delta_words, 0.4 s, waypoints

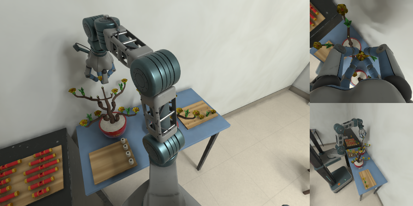R -255 409 599, -25 93 26, 84 8 53, 26, tips 0 -23 157, 22 0 157, 0 22 157, -22 0 157. Base. Head -45 44. Camera 791, 0 69 72, 100 0 0

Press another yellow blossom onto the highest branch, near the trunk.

R left 57 down 31 near 14 tipnear 12 cw 3 tipright 10 close 15t500505498i488500495m500489495r510500495
